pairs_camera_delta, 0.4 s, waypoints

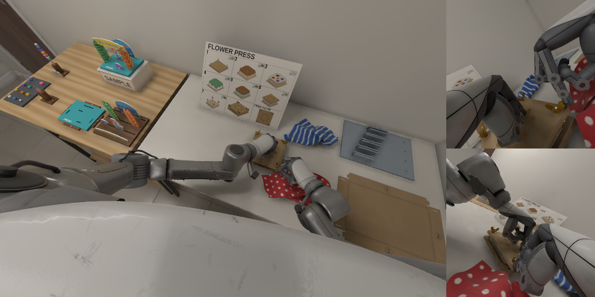R 236 80 737, -23 3 97, -27 -96 -3, 0, tips 23 48 87, 21 42 130, 7 47 80, -11 43 72. L 213 9 783, 44 21 87, -69 70 17, 0, tips 23 -48 87, 18 -54 135, 7 -47 80, -11 -43 72. Base. Camera 736, 0 -47 -88

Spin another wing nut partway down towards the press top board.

R: position x=+4 y=-12 z=-10 rotation rx=-0.1 ry=-0.1 rz=+0.0 thumb thumb_x=+0 thumb_y=+1 thumb_z=+1 index index_x=-2 index_y=+9 index_z=+3 middle middle_x=+0 middle_y=+0 middle_z=+0 ring ring_x=+0 ring_y=+0 ring_z=+0 | L: position x=+0 y=+2 z=+8 rotation rx=-0.2 ry=-0.5 rz=+0.1 thumb thumb_x=+0 thumb_y=-1 thumb_z=+0 index index_x=-1 index_y=-5 index_z=+1 middle middle_x=+0 middle_y=+0 middle_z=+0 ring ring_x=+0 ring_y=+0 ring_z=+0 | base forward=+0 left=+0 turn_left=+0.0
